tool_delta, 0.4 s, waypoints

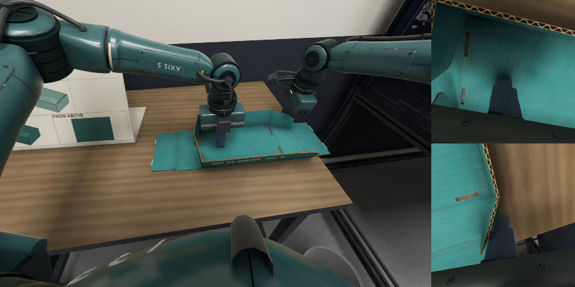R 224 348 460, -9 98 18, -11 -19 98, 0. L 16 362 358, 0 100 0, 99 0 11, 0. Base. Head 8 46. Camera 1177, 0 71 70, 100 0 0

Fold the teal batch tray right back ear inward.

R542464493514505501500 L500500509500500499501 B499500500
